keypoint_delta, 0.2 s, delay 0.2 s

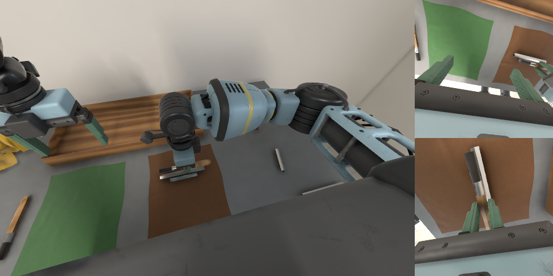R -65 431 235, -1 100 -1, -21 1 98, 17. L -295 279 204, 0 100 0, 97 0 25, 110. Base. Head -14 52. Camera 499, 0 78 62, 100 0 0

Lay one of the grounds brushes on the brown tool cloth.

R490520496499500503499500494 L500500500 B500500500
